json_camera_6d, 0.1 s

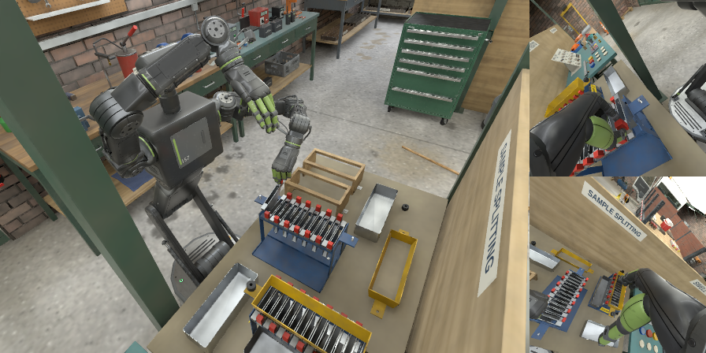R -19 -155 775, 4 75 67, 77 40 -50, 96, tips 15 -12 123, 21 106 124, 4 106 125, -13 107 122, -28 104 102. L 62 11 1126, 5 75 66, 58 -56 59, 2, tips 16 -35 124, 16 -60 125, 7 -45 62, -10 -43 56, -22 -42 51. Base. Camera 1024, -5 -74 -67
{"right": {"position": [-0.019, -0.155, 0.775], "rotation": [0.641, -0.532, 0.554, 0.767, 0.402, -0.501], "gripper": 0.096, "thumb": [0.015, -0.012, 0.123], "index": [0.021, 0.106, 0.124], "middle": [0.004, 0.106, 0.125], "ring": [-0.013, 0.107, 0.122], "little": [-0.028, 0.104, 0.102]}, "left": {"position": [0.062, 0.011, 1.126], "rotation": [-0.815, -0.354, 0.458, 0.577, -0.562, 0.592], "gripper": 0.002, "thumb": [0.016, -0.035, 0.124], "index": [0.016, -0.060, 0.125], "middle": [0.007, -0.045, 0.062], "ring": [-0.010, -0.043, 0.056], "little": [-0.022, -0.042, 0.051]}, "base": [0.000, 0.000, 0.000]}

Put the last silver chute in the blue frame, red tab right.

{"right": {"position": [-0.019, -0.154, 0.775], "rotation": [0.641, -0.533, 0.553, 0.766, 0.402, -0.501], "gripper": 0.096, "thumb": [0.015, -0.012, 0.123], "index": [0.021, 0.106, 0.124], "middle": [0.004, 0.106, 0.125], "ring": [-0.013, 0.107, 0.122], "little": [-0.028, 0.104, 0.102]}, "left": {"position": [0.062, 0.023, 1.137], "rotation": [-0.816, -0.353, 0.458, 0.577, -0.561, 0.594], "gripper": 0.000, "thumb": [0.017, -0.042, 0.122], "index": [0.017, -0.051, 0.122], "middle": [0.007, -0.044, 0.063], "ring": [-0.010, -0.043, 0.056], "little": [-0.021, -0.042, 0.052]}, "base": [0.000, 0.000, 0.000]}
